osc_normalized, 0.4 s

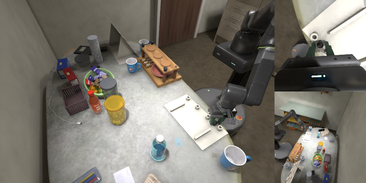R 527 315 32, 0 -1 -100, 90 -43 0, 33. Base. Camera 1053 553 748, -25 -64 -73, -91 41 -5

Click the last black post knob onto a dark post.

[0.001, -0.001, -0.006, 0.000, 0.000, 0.000, 1.00, 0.000, 0.000, 0.000]
